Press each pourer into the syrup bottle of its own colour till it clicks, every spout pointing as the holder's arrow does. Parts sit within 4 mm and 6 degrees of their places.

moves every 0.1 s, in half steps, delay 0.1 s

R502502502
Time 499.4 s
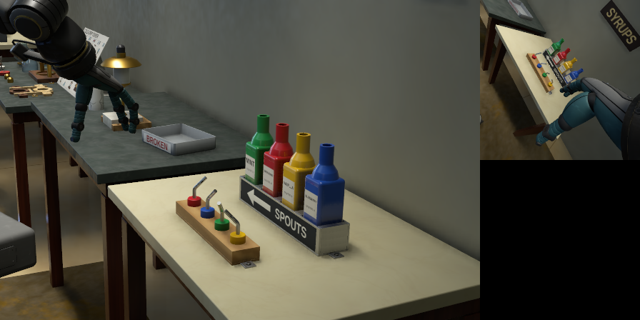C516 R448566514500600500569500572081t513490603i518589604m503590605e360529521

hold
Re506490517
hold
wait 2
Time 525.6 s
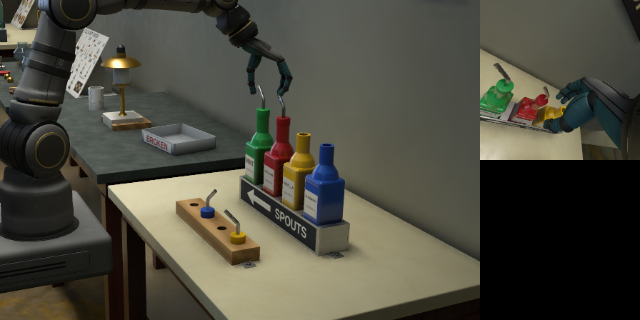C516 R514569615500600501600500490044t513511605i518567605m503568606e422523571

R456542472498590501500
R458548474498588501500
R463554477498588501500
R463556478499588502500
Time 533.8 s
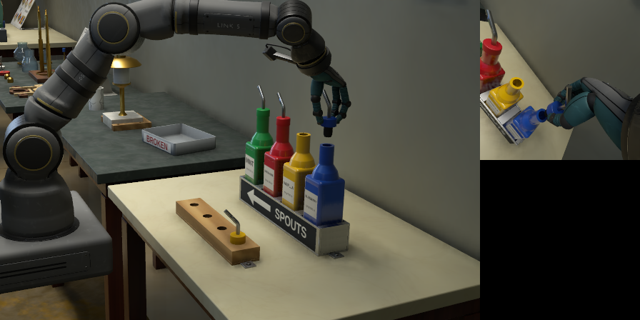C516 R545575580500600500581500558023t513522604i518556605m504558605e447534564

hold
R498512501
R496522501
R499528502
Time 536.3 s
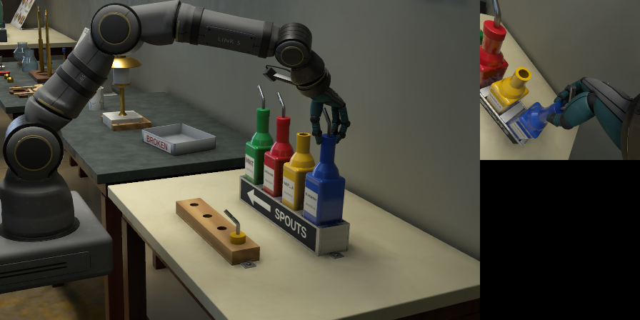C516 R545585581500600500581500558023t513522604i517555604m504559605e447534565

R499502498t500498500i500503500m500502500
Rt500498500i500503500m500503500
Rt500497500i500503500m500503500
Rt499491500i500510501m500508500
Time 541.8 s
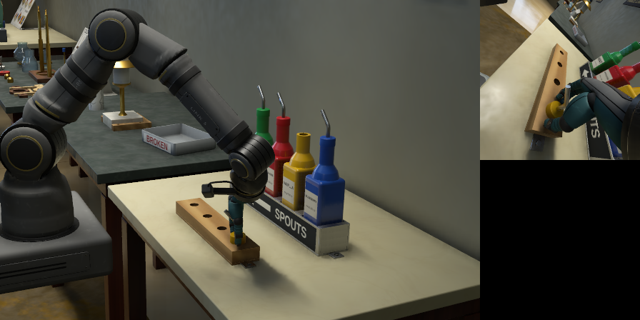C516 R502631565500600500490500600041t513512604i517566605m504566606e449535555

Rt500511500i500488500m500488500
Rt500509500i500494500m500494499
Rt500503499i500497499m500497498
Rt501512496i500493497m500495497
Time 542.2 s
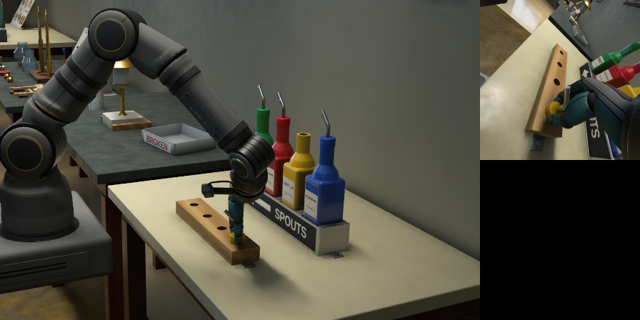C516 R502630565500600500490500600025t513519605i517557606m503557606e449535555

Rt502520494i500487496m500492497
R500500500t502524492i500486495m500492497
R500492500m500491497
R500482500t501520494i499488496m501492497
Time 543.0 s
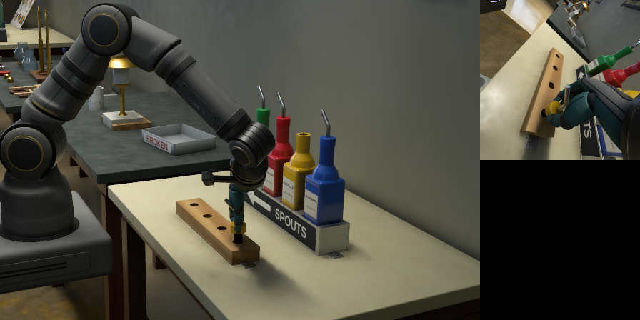C516 R502621566500600500492500600024t513520604i518556605m504556606e444532555

R523386525502536499500
R536376536502554499500
R548376550500566500500t501518495i499489497
R557380560500568500500t501520494i499488496m500492497
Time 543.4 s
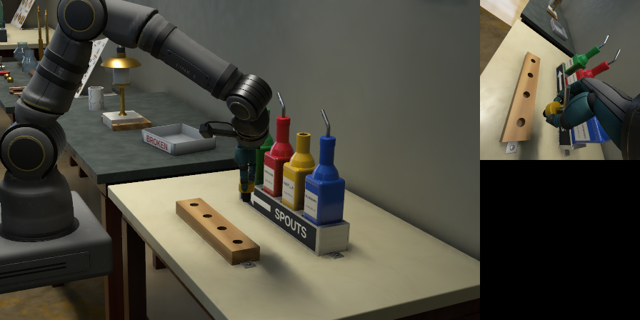C516 R508599571500600499521501598024t513520604i518556605m504556606e433526557

R565386568502570501500t501518495i499490497m500493498
R568390571502572499500t501520494i499488496m500492497
R574402578502572499500t502522493i500487496
R579418583502568499500t502523493i500486496m501491497
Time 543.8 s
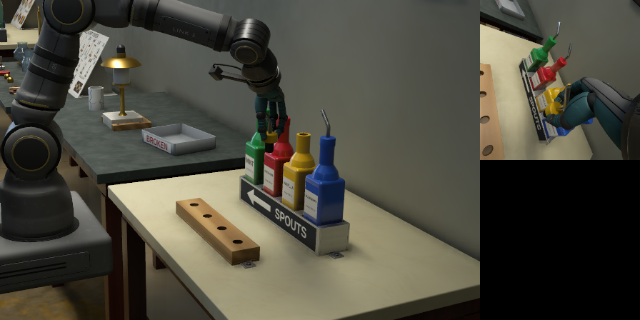C516 R520579584500600499561501579023t513520604i517556605m503556606e429524560

R581456582502554499500
R576494577499540498500
R556518558499522498500
R537524538
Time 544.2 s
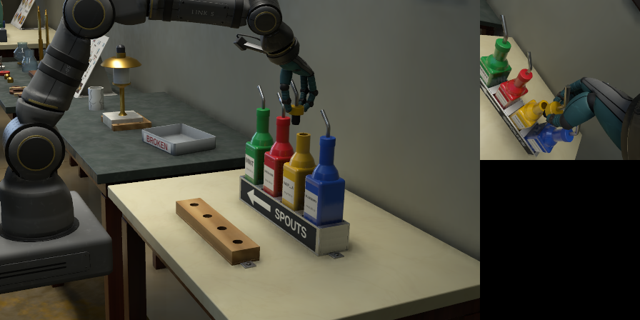C516 R533573598500600500581501559023t513520604i519556605m504556606e437528567

R519518518
Rt501516495i499490497m500493497
hold
hold
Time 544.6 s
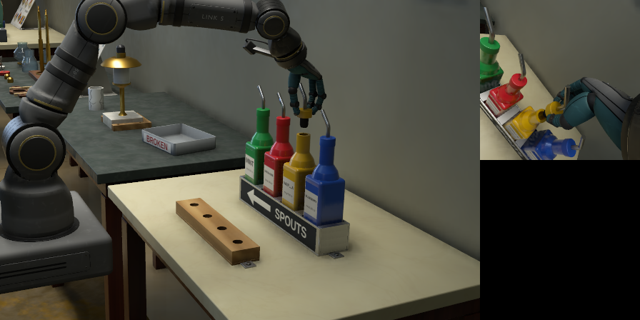C516 R535575601500600500581500558023t513520604i518556605m503556606e439529568

Rm500494498
hold
hold
hold
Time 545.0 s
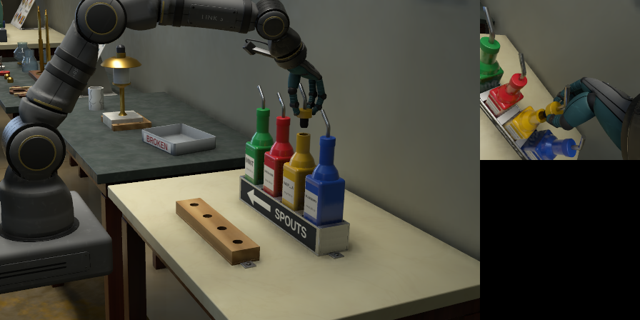C516 R535575601500600500581500558023t513520604i518556605m503556606e439529568

R499502498
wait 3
R502512499500496500500
R504522499500494500500
R504530499500494500500
R502530499
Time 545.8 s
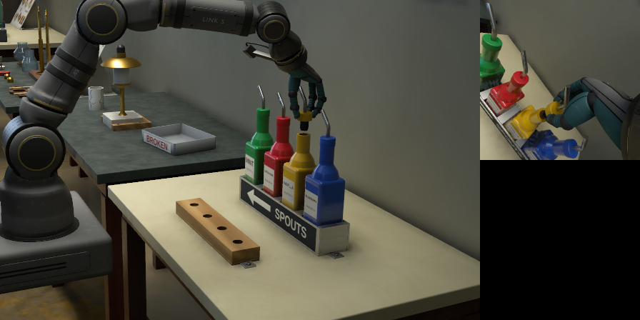C516 R536578601500600500580500561023t513520604i518556605m503556606e440530568

R500532500
R500536500
R500538500
R500538500
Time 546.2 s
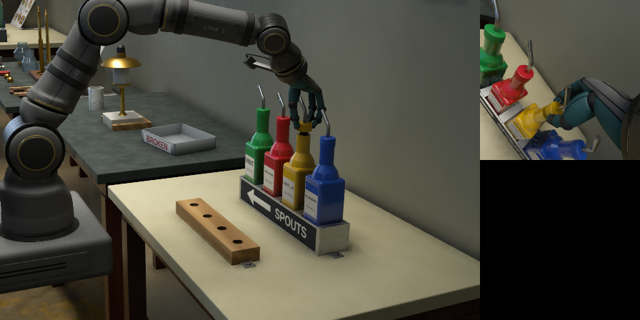C516 R535583601500600500579500561023t513520604i518556605m503556606e440530568

R500532500
R502532499t502519495i499489497m501493498
R502532499t502521494i499488496m501492498
R501524498t502524493i498487495m501492497
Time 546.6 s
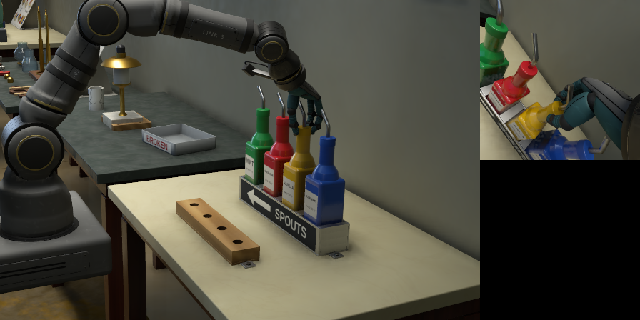C516 R535586601501600500579499561023t513520604i518555605m503556605e440530568

R501512498t502523493i499486495m500491497
R501500498
R503494497
R501490498
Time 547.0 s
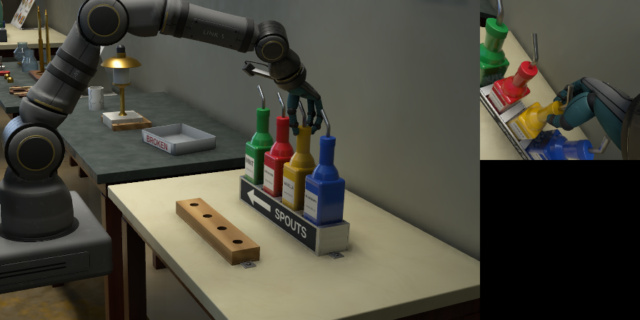C516 R535586601500600500579500561023t513520604i519555605m503556605e440530568

R501490498t502520494i498489496m501492497
Rt502522494i498488496m501491497
Rt502523493i498487496
hold
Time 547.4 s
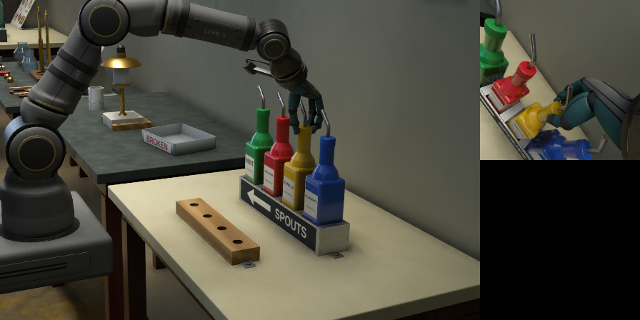C516 R536585601500600500579500561023t513520604i518555605m503556606e440530568

R500494500i499486495m501490496
hold
Rt501516496i500489497m501493497
R499498498t500505499i500497499m500498499
R499500498t500499500i500501500m500501500
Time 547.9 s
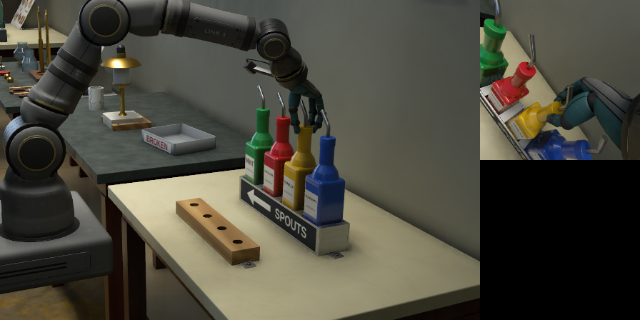C516 R536585601500600500579500561023t513520604i518556605m503557606e440530568

Rt500499500i499502500m500502500
Rt500499500i500502500m500502500
Rt500499500i500502500m500503500
Rt500495500i500506500m500507500
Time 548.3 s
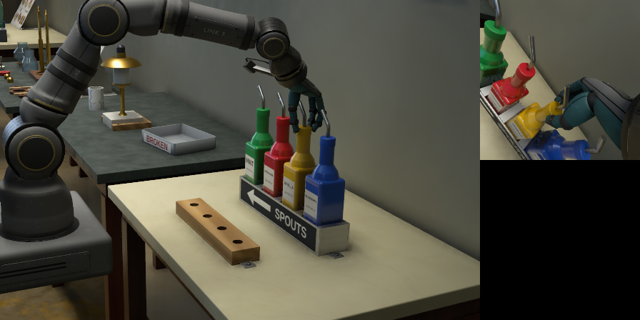C516 R536584601500600500579500561028t513518605i517558605m503558606e440530568

Rt500490500i500510500m500509500
R500504500t500493500i500508500m501507499
Rt500497500
R500500500
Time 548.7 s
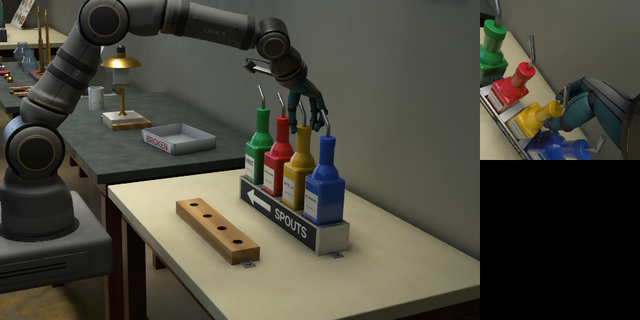C516 R536585601500600500579500561043t513511605i517566605m503566606e440530568

R500488500t500495500i500506500m500506500
R499466498t500489500i500511500m500511500
R498432499t500485500i500515500m500515500
R490402494
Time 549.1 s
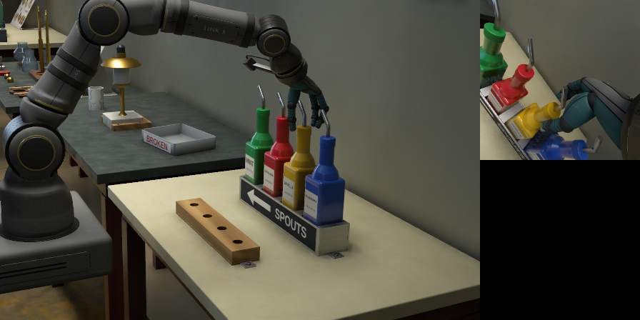C516 R536582601500600500579500561053t513507605i518572606m503572605e440530568

R467388484
R444392473
R429412467
R434434468
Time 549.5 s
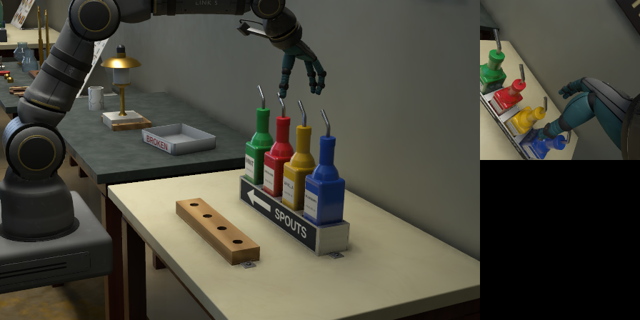C516 R529561598501600500579500561076t513495605i518583605m503583605e432526564

R450456474
R469474483
R485488491
hold
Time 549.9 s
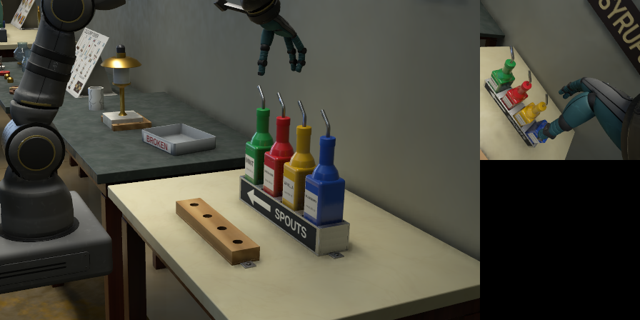C516 R520553593501600500579500561076t513495605i518583605m503583605e425523562

hold
hold
hold
hold
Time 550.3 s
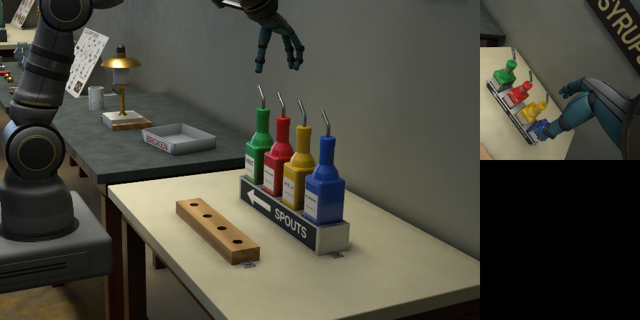C516 R520552593500600500579500561076t513495605i518583605m503583605e425523562

hold
hold
hold
hold
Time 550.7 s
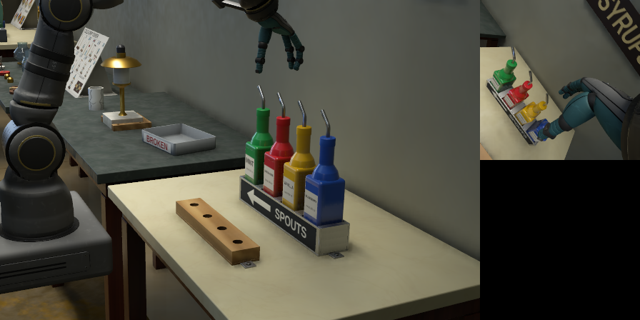C516 R520552593500600500579500561076t513495605i518583605m503583605e425523562

hold
hold
hold
hold
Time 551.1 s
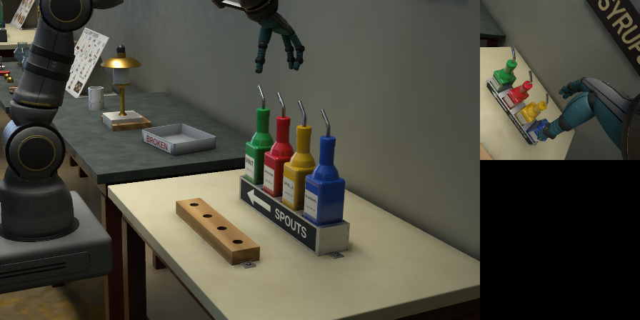C516 R520552593500600500579500561076t513495605i518583605m503583605e426523562

done
